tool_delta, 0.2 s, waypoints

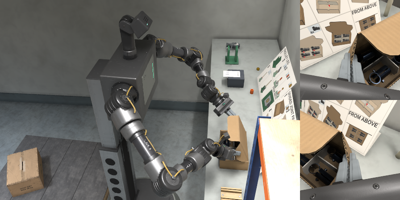R 347 1247 1126, 79 53 30, 49 -26 -83, 2. L 391 1245 1376, 65 53 -54, -73 26 -63, 2. Base. Camera 1394, -5 62 79, 100 7 0

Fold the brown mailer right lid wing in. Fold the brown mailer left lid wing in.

R498487501480505521498 L497513500520505480498 B500500500
